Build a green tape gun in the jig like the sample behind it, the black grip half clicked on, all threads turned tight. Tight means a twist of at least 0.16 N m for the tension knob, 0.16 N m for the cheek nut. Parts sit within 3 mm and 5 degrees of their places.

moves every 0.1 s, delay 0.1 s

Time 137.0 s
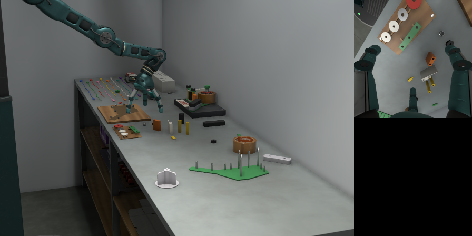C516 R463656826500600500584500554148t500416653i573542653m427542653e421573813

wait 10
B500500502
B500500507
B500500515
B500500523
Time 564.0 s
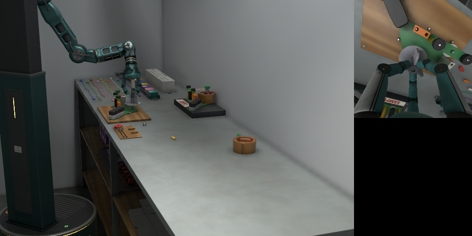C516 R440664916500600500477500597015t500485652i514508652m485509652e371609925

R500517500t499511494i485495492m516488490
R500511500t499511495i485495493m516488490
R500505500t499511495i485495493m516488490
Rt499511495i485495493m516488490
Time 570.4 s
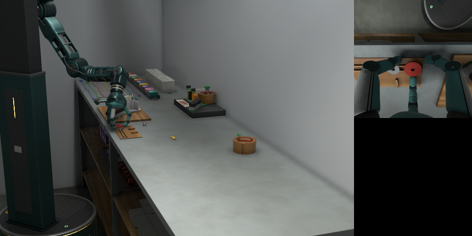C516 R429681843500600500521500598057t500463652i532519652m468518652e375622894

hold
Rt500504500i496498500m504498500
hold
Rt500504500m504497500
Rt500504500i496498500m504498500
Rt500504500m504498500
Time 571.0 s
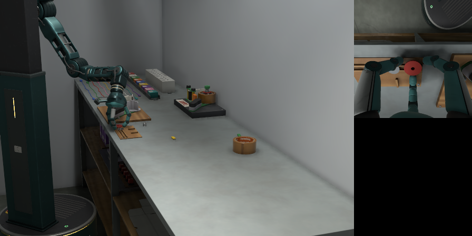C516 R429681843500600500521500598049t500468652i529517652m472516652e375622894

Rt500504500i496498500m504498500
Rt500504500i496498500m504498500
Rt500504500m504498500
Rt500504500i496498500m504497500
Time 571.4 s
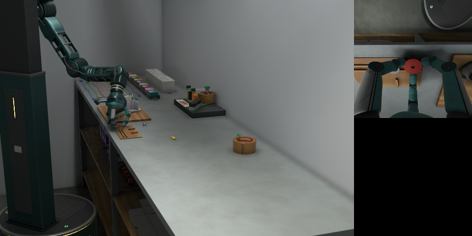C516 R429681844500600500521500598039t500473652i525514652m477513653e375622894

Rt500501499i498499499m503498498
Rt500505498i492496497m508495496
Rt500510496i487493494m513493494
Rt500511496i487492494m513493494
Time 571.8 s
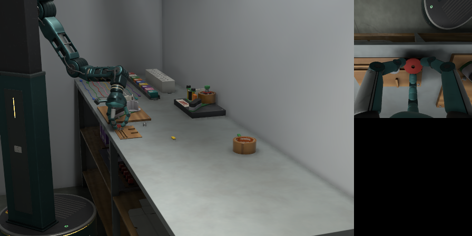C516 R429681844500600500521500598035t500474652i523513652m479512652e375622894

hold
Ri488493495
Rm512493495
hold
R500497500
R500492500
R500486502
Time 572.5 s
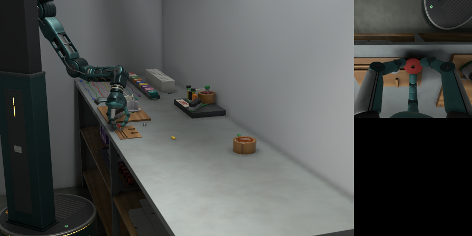C516 R429680843500600500521500598035t500474652i523513652m479512652e375622894

R500482504500499500500
R502478513500497500500
R505473527500494501500
R508473541500490501500
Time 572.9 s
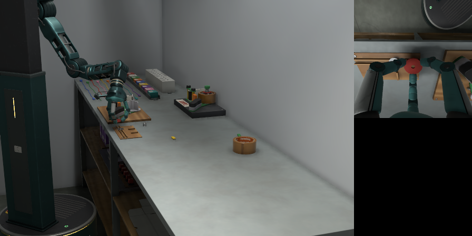C516 R429672847500600500518500598035t500474652i523513652m479512652e375623897

R510477552500488500500
R510481558500487500500
R510484560500486501500
R511486560500486501500
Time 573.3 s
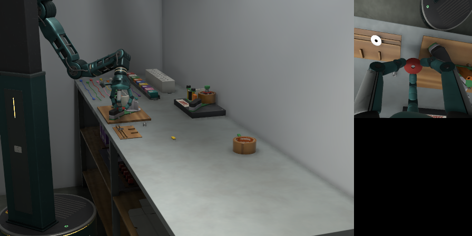C516 R433663869500600499501501600035t500474652i523513652m479512652e374627908

R511486560500486500500
R511486561501486500500
R511486560501485500500
R511488557500486500500i488492495
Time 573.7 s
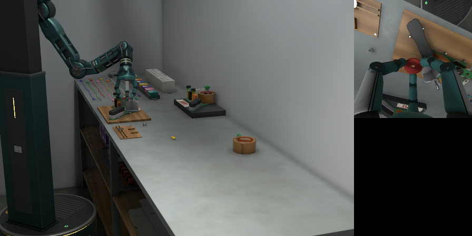C516 R437657895500600499480501598035t500474652i523513652m479512652e375627918

R510492553500487500500i488492495
R508498543500490500500i488492495m511493495
R505505527501494501500i488492495
R502508513501497500500i488492495
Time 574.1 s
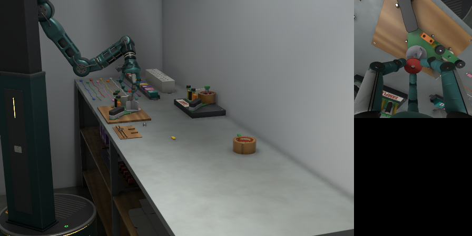C516 R441654915500600498464502593035t500474652i523513652m479512652e376626926

R501507505i488491495
R500505501i488491495
R500503500i489491495
Ri489491495m511493495
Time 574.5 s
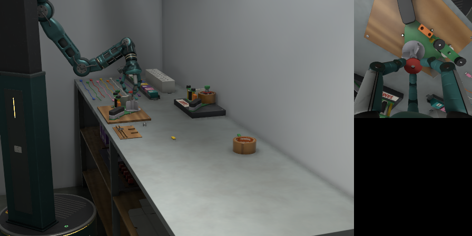C516 R441657917500600499462501593035t500474652i523513652m479512652e375627926

Ri489491495m511493495
Ri489491495m511493495
Ri489491495m511493495
R500500500i489491495m511493495
Ri489491495m511493495
Ri489491495
Ri489491495
Ri489491495
R500501500i489491495
R499503500i489491495
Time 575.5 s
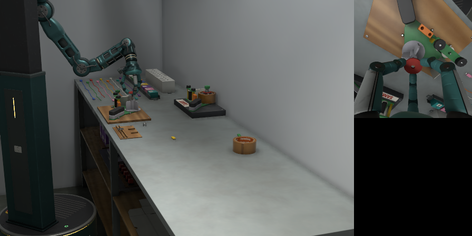C516 R441657917500600499462501593035t500474652i523513652m479512652e375627926

R499505500i489491495
R500505500i489491495
R500506500i489491495
R500508500i489491495
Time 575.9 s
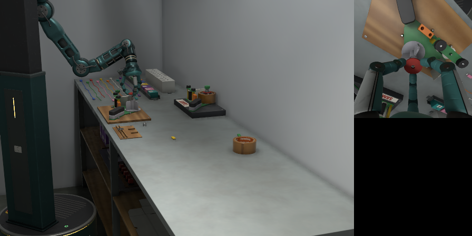C516 R441659917500600499462501593035t500474652i523513652m479512652e374627926

R499512500i489490495
R500516500i489490495
R500516500i489490495m511493496
R500511500i489490495m511493496
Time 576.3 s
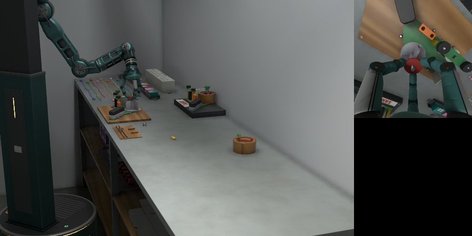C516 R441665917500600499462501593035t500474652i523513652m479512652e372628926

R500505500i489490495
R500502500i489490495m511493495
Ri489490495m511493495
Ri489490495m511493495
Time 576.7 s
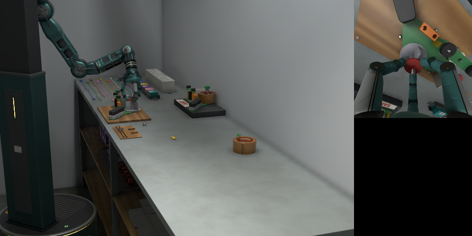C516 R441667917500600499462501593035t500474652i523513652m479512652e372629926

Ri489490495m511493495
Ri489490495m511493495
Ri489490495m511493495
Ri489490495m511493495
Ri490490495m510493495
Rt500505498i495495498m505497498
Rt500499500i500500501m500500501
Ri501500500m499500500
Rt500498500i501501500m499501500
Rt500498500i502501499m498501499
Rt500497500i503502500m497502500
Rt500498500i502501500m498501500
Rm497502500
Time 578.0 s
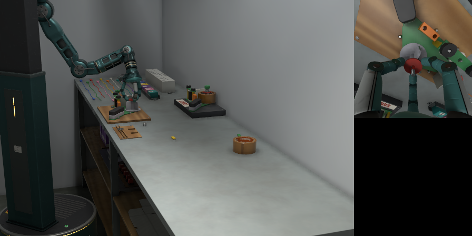C516 R441667917500600499462501593044t500469652i527515652m474515652e372629926

Rt500499500
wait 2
R500499500
R500495500
R500489500
R500483500
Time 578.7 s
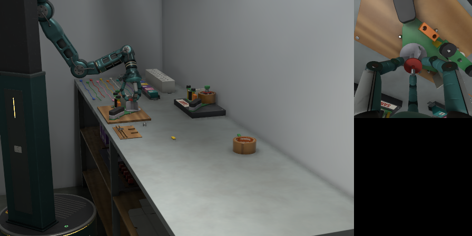C516 R441666917500600499462501593046t500469652i527515652m473516652e372628926

R500479500
R500481500
R500487500
R500494500
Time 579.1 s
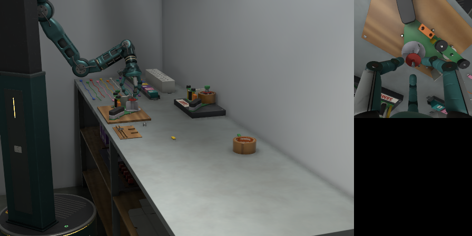C516 R441658917500600499462501593046t500469652i527515652m473516652e374627926

hold
hold
hold
Rt500497501i503502501m497502501
Rt500484504i514508504m486508504
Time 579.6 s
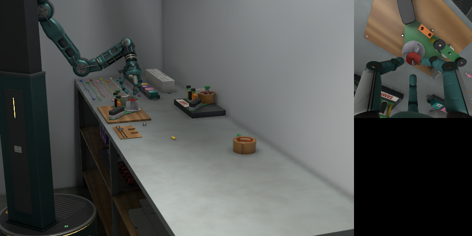C516 R441657917500600499462501593047t500468652i527516652m472516652e375627926

Rt500467504i530517504m471517504
Rt500459500i538522500m462522500
Rt500465496i532519496m468518496
hold
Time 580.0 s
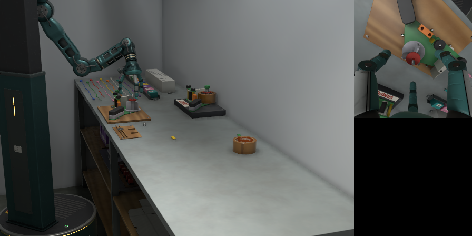C516 R441657917500600499462501593134t500425655i565538655m435538655e375627926

Rt500491497
Rt500497499
Rt500499500
hold
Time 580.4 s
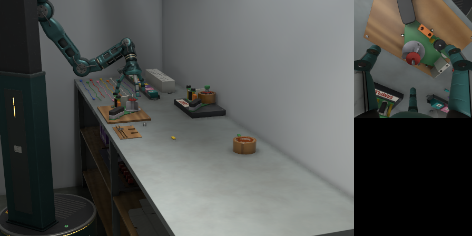C516 R441657917500600499462501593148t500416652i573542652m427542653e375627926

hold
R500497499t500508500i495497500m505497500
R500495497t500513500i490494500m509495500
R499495492t500511500i490494500m510494500
R498497487t500508500i490494500m509495500
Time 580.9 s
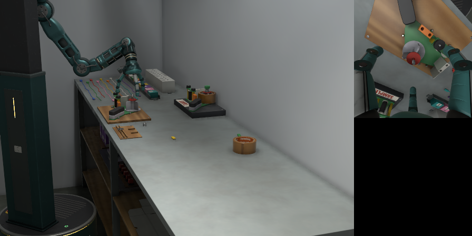C516 R441656916500600499462501593133t500426653i565538653m435538653e375627926

R498500482t500505500i490494500m509495500
R498503478500501500500t500504500i490494500m509495500
R497506473t500505500i490494500m509495500
R497508469t500507500i490494500m509495500
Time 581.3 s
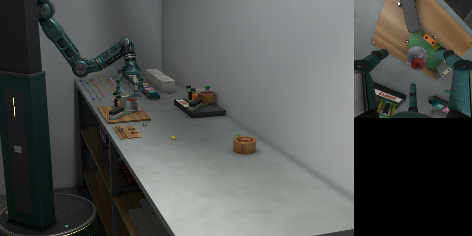C516 R440656908500600499463501593111t500433653i553531653m446531653e374628922

R497508467500501500500t500508500i490494500m510494500
R497508467t500508500i490494500m510494500
R496507467t500508500i490494495m510494499
R496508467500501500500t500509500i490494490m510494493
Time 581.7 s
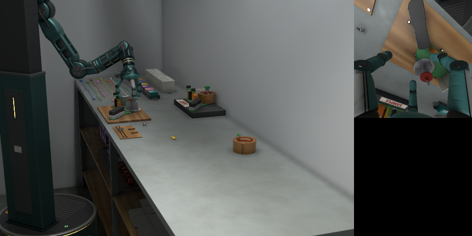C516 R439660894500600499464501593086t500443653i541523652m457525653e372628916

R496508467t500508500i490494486m510494488
R497508467t500510498i490494489m511494486
R497507466499501500500t500512491i497498493m509495490
R497508466t500512488i497498497m503498495
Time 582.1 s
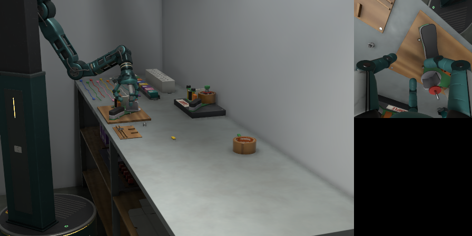C516 R438663880500600499465500594056t500455651i527516638m472516639e372628910

R497508467500501500500t500512487i497498500m502499499
R496508467t500510494i499500500m501499500
R496507466t500502502i497498498m505497498
R496508467500501500500t500495504i499499500m502499500
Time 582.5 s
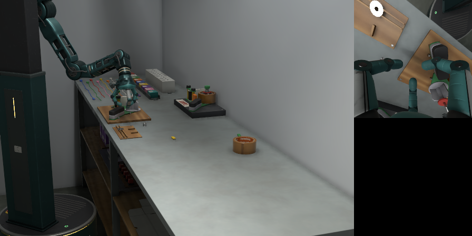C516 R437667866499600500466500594042t500470639i525514636m475515637e372627904

R497508467t500500497
R497507467499501499500t500503495
R496507467499501499500t500505496
R496508467500501500500
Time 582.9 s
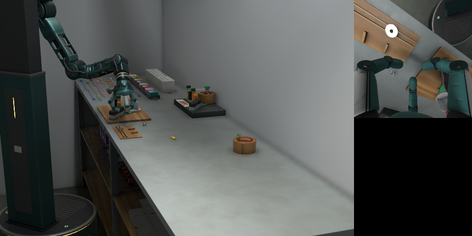C516 R435670852500600499467500595040t500470637i524514637m476514637e372625898

R497509467500501500500
R497510469
R497510474
R498511480
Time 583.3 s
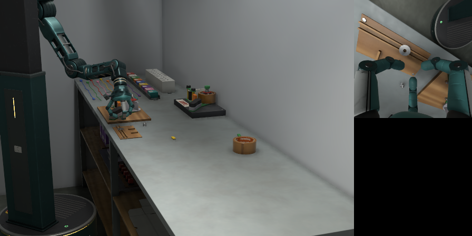C516 R434674839499600500468500595039t500472637i524514637m476514637e374621891

R499511486500501500500
R499509491
R499507495
R499506498
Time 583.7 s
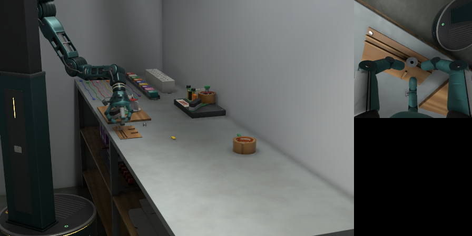C516 R434678833499600500469499595039t500472637i524514637m476514637e375619888

R500505499
R500503500
R500502500
hold
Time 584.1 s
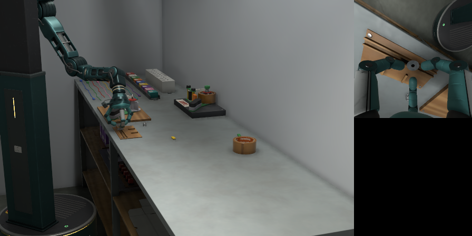C516 R434680833499600500469500595039t500472637i524514637m476514637e375619888

R500501500
hold
hold
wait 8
R500505500
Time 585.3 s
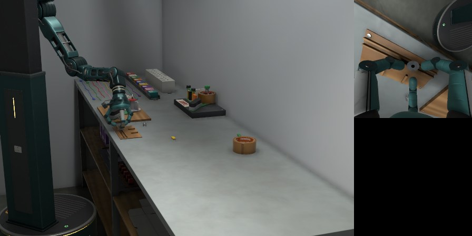C516 R434680833499600500469500595039t500472637i524514637m476514637e375619888

R500509500
R500509500
R500506500
hold
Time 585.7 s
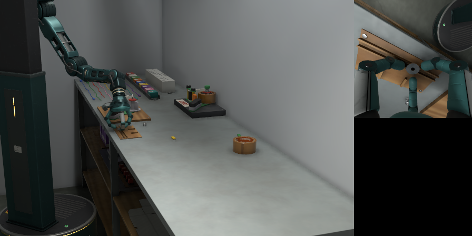C516 R434684833499600500469500595039t500472637i524514637m476514637e375619888

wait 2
Rt500505500i496497500m504497500
hold
Rt500504500i496497500m505497500
Rt500503500i495497500m505497500
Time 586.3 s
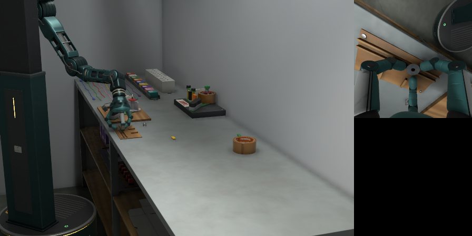C516 R434684833499600500469500595031t500476637i520512637m480512637e375619888

Rt500503500m505497500
Rt500504500i495497500m505497500
Rt500504500i495497500m505497500
Rt500501499i497498498m503498498
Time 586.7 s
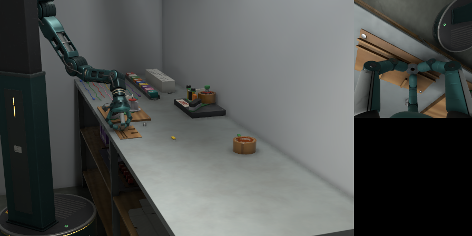C516 R434684833499600500469500595023t500479637i517510638m484509638e375619888

Rt500502497i495497495m505497495
hold
R500501500i495497496
Rm505497497
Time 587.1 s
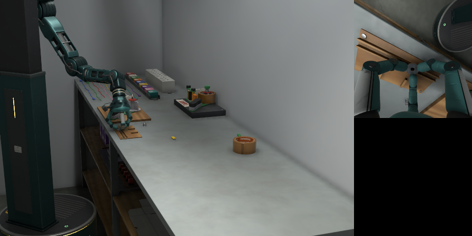C516 R434684833499600500469500595024t500478636i517510637m484509637e375619888

hold
hold
R500495500
R500490502
R500488509500498500500
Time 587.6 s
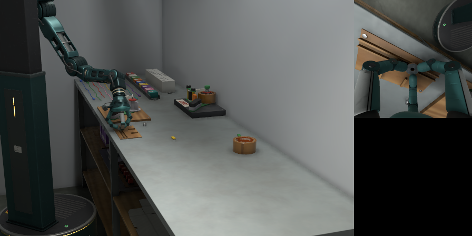C516 R434682833499600500469500595024t500478636i517510637m484509637e375619888

R501490520500496500500
R503489535500494500500t500502499i497498498m503498498
R505485547500492500500
R506482556500490500500
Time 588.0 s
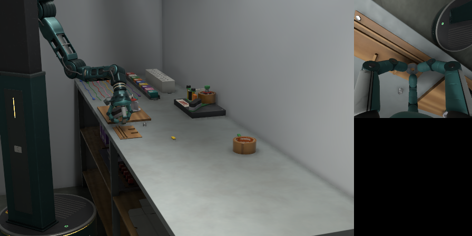C516 R435677846500600500462500592024t500478636i517510637m484509637e372625896

R505481560500490500500i496497497m504497497
R505480562500489500500
R505480562501489500500i495497497m505497497
R506480562501489500500t500503499
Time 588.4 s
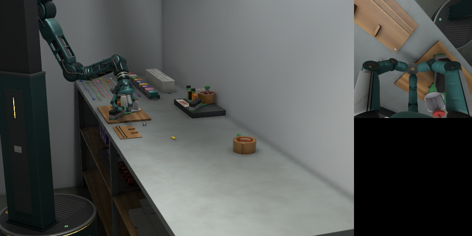C516 R437668872500600499448501585024t500478636i517510637m484509637e368630908

R506481562501489500500
R506481562501489501500
R506481561501489501500
R506482560501490500500
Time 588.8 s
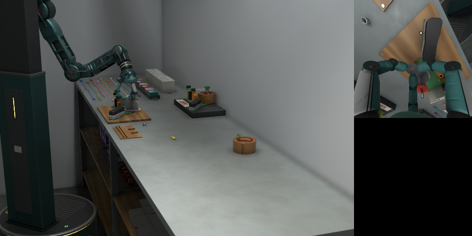C516 R439660897500600499435501576024t500478637i517510637m484509637e368631917

R505486556501491500500
R504495542501493500500
R503503526501495500500
R501508513
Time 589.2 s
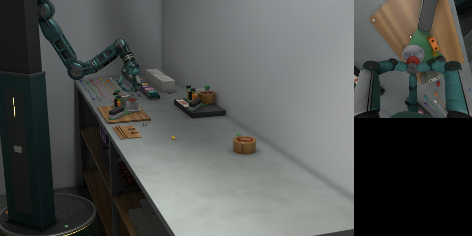C516 R440658916500600500427501568024t500478637i517510637m484509637e369630923

R500507505500499500500
R500504500
R500502500
R500501500501500500500
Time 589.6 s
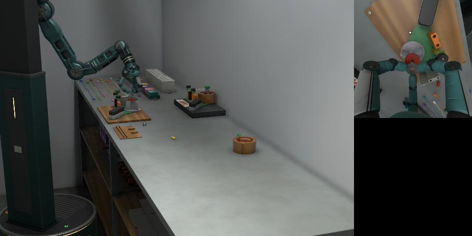C516 R440660917500600499426501568024t500478637i517510637m484509637e368631924

R500501500
hold
hold
hold
R500501500499500500500
